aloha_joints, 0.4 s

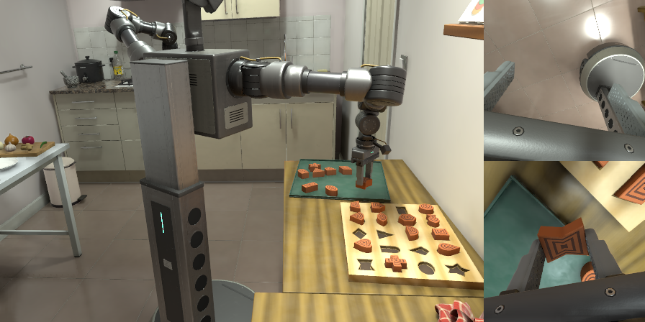R joints 90 81 -112 118 -70 -10 40, 340 -504 868, 0 0 -100, -100 8 0, 47. L joints -12 123 7 119 -68 25 129, 371 517 1097, 0 0 -100, 0 -100 0, 110. Torso joints 760. Base. Camera -939 -1059 1433, 71 62 -34, 65 -76 -5
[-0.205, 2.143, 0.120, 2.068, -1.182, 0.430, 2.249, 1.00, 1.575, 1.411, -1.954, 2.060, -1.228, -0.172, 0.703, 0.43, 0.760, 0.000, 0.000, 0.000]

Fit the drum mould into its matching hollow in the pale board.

[-0.205, 2.143, 0.120, 2.069, -1.182, 0.429, 2.250, 1.00, 1.567, 1.698, -1.963, 2.158, -1.236, -0.217, 0.370, 0.34, 0.760, 0.000, 0.000, 0.000]
